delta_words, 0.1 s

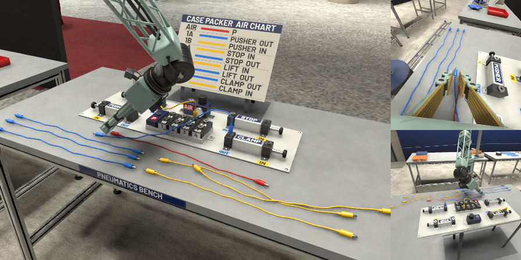R -271 514 928, -68 71 19, 27 0 96, 21. Camera 567, 1 49 87, 100 -3 0

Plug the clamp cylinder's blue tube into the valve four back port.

R left 20 down 10 away 6 tipaway 0
